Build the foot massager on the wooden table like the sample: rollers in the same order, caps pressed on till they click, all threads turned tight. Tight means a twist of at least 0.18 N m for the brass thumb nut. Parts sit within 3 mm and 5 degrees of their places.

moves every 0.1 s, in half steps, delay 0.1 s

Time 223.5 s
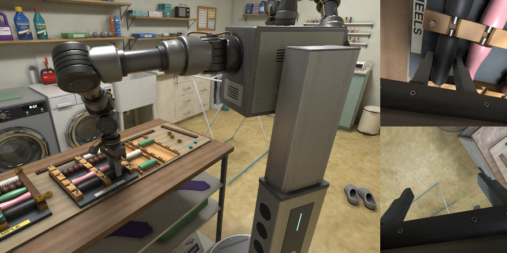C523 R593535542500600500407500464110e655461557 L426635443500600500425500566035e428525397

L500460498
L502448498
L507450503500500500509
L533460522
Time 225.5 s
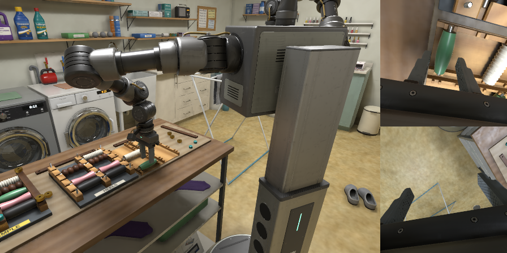C523 R593535542500600500407500464110e655461557 L454634462500600500425500566044e420529424

L500532500
L500516500
hold
hold
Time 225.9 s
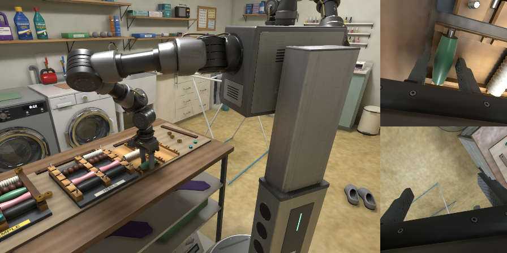C523 R593535542500600500407500464110e655461557 L454638462500600500425500566044e420531426

hold
L502500500500500500460
L502500500500500500460
L500500500500500500460
L500500500500500500462
hold
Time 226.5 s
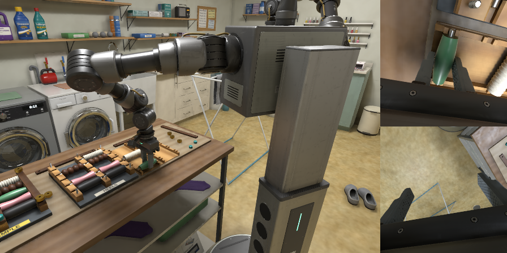C523 R593535542500600500407500464110e655461557 L454638462500600500425500566028e420531426

hold
hold
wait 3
L500476500
L498452498
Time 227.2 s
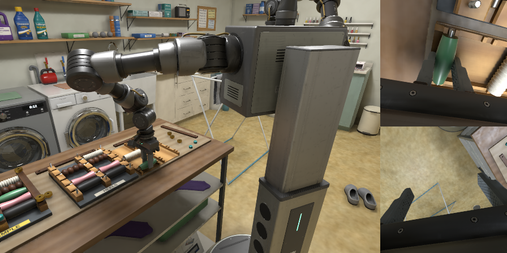C523 R593535542500600500407500464110e655461557 L454637462500600500425500566028e420531425

L484432499
L464428495
L436442495
L412466492
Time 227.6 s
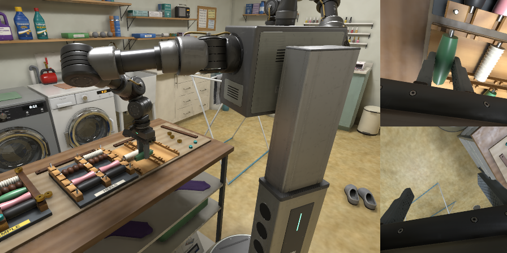C523 R594535542500600500407500464110e655461557 L448624461500600500425500566028e422525415

L398486493498500502500
L396494491495500505500
L394498491493500508500
L396502493493500508500
